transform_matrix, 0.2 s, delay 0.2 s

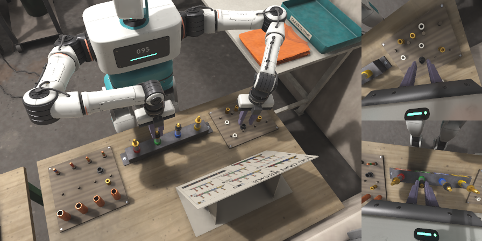R 365 -33 109, 0 0 -100, 0 100 0, 19. L 414 348 53, 0 -1 -100, 32 95 -1, 35. Base. Camera 831 -149 991, -47 22 -85, 37 93 3
right matrix: -1.000 0.000 0.002 0.365 0.000 1.000 0.000 -0.033 -0.002 0.000 -1.000 0.109; gripper: 0.019
left matrix: -0.946 0.324 -0.001 0.414 0.324 0.946 -0.006 0.348 -0.001 -0.006 -1.000 0.053; gripper: 0.035
base: 0.000 0.000 0.000

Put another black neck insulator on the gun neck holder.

right matrix: -1.000 0.001 0.001 0.365 0.001 1.000 -0.001 -0.033 -0.001 -0.001 -1.000 0.107; gripper: 0.000
left matrix: -0.946 0.324 -0.001 0.415 0.324 0.946 -0.006 0.349 -0.001 -0.006 -1.000 0.024
